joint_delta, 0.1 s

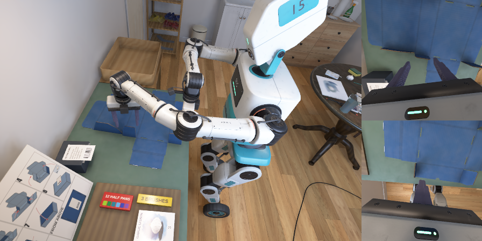R joints 96 -3 -85 93 94 -94 99, 352 98 125, 4 2 -100, -4 -100 -2, 0. L joints 95 14 -90 48 95 -92 -40, 618 132 115, 2 -6 -100, -96 -27 0, 80. Torso joints 346. Base. Camera 398 709 826, -3 -67 -74, -99 -8 11

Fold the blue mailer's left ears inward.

R497436494469510501528501 L496477498474490493406500 B500500500
